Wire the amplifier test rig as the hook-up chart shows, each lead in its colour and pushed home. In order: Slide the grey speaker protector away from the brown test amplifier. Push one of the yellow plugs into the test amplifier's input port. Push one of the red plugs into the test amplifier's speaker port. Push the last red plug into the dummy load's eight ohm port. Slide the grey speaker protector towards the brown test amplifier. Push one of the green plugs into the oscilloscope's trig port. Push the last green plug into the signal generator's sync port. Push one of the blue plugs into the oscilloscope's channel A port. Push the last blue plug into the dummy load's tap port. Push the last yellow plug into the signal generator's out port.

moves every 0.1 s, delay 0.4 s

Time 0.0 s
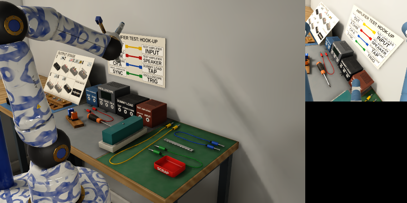C520 R459543533485507599598515513142t500418647i571541647m429541647e421514410

hold
R500501500t500506500i495497500m505497500
R500502500t500512500i490494500m510494500
R500502500t500511500i490494500m510494500
Rt500509499i491495499m509495499
Rt500506500i491495500m509495500
Rt500505500i490495500m510495500
Rt500506500i490494500m510494500
Rt500507500i496498500m504498500 B500501500
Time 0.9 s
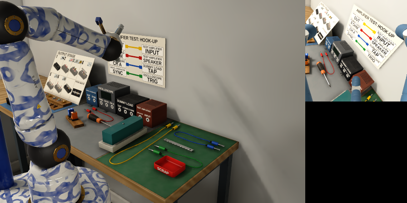C520 R459544533485507599598515513126t500429647i562535647m438535647e421514410

Rt500508500i496498500m504498500 B497505500
Rt500503500i499499500m501499500 B493512500
Rt500507501i484491499m516491499 B488521500
R499500501t500499500i499499500m501499500 B485527501
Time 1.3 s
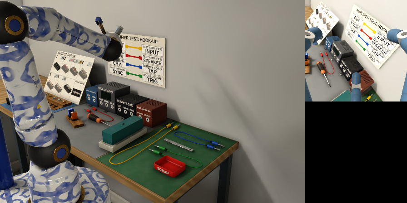C520 R459544533485507599598515513108t500435647i552530647m448530647e421514410

Rt500501500i500499500m500499500 B483531501
Rt500501499i506504500m494504500 B483532500
B483532500
B485528500
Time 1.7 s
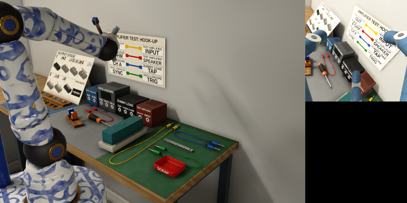C520 R456544535485507599598515513095t500443647i547528647m453528647e416514412

B487522500
Ri501500500m499500500 B492514500
hold
hold
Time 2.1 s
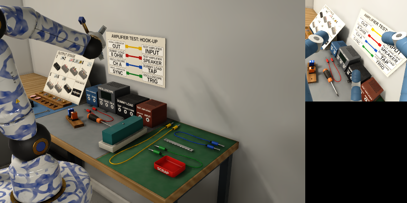C520 R440544543485507599598515513090t500446647i545526647m455526647e402514420

hold
hold
hold
hold
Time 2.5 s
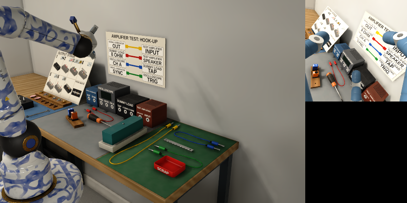C520 R433544547485507599598515513091t500446646i546527647m454527647e396514423

hold
R499502501499500501500
R498509502496498502500
R497518504491497504500
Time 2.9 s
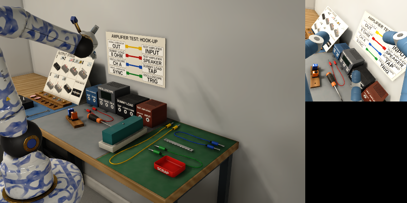C520 R434544547485507599598515514091t500446646i546527647m454527647e396514423

R497526506486496506500
R497535506481496507500
R499545505477497508500
R503551502474499508500
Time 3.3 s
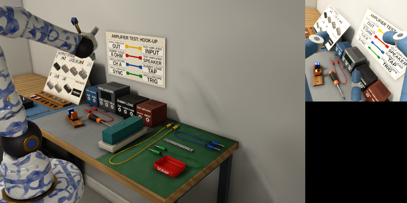C520 R433547547483511598597518515091t500446646i546527647m454527647e397513424

R507555499470501508500
R512557495468505506500
R519557492468508503500
R526555490469511500500
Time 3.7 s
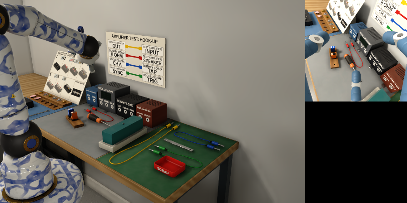C520 R432564549476536590594532512092t500446646i546527647m454527647e401512430

R532550489471513497500
R535543490474515494500
R537536491478516491500e512506528
R536528494483514490500e508506525
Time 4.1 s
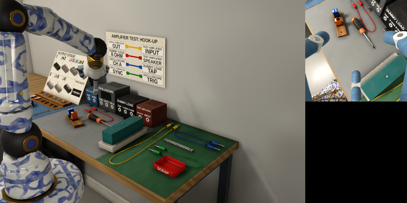C520 R437586547477567570591540492092t500446646i546527647m453527647e408512441

R534522496486513489500e508507523
R531517498490512489500e507507518
R524511500493509490500e505505514
R517507500496506493500
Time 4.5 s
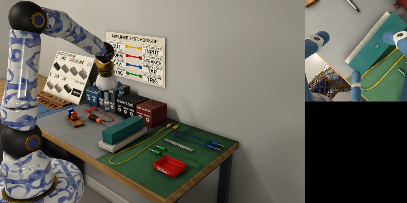C520 R454608541497591540588522457092t500446646i546527647m453527647e416515453

R510504500498504496500
R504501500
R501500500
R500500499500500499500
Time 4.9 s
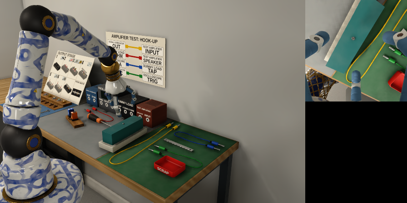C520 R467614540515595526582503443092t500446646i546527647m453527647e419517461

hold
R500500500t500502500i499499500m501499500
R501505501t500505500i496498500m504498500
R502512503t500505500
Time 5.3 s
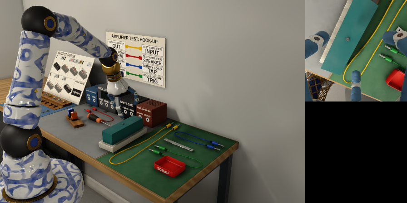C520 R469615540518595525580500440092t500446646i546527647m453527647e420518463

R504522505t500505500i496498500m504498500
R506531507500499500500t500502500
R507535508t500510499i487492498m513492498
R506533508t500501500i499499500m501499500
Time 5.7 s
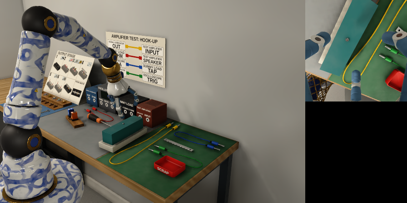C520 R469616540519595525580500440089t500448646i546526647m454526647e420518463

R505529507i501500500m499500500
R505527506i504503501
R504522505
R503516503t500502500
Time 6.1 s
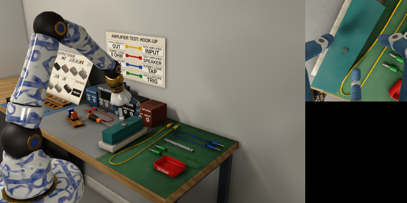C520 R471628543518595525581500441076t500454646i540523646m460523646e424522471

R502507501i500499500
R501502500i497498500m503498500
Rt500506500i493495499m507496500
Rt500511499i488492498m513493498
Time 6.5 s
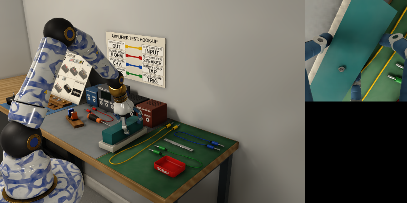C520 R473641546518595525581500441079t500451646i540524647m460523646e428527478

Rt500520496i479487494m521487494
Rt500530492i471481488m529481488
R500499500t500532491i475481488m524481489
R500497500t500537489i481478490m519479490
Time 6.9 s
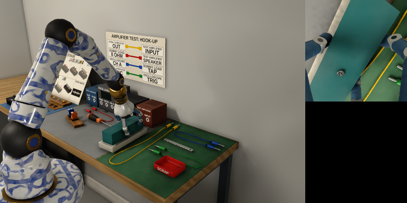C520 R474642546518595525581500441074t500452647i537522647m463522647e429528479

R499496499t500535490i489478492m512478492
R498495497t500534490i490477492m511477492
R495495494i491476492m510476492
R493495491
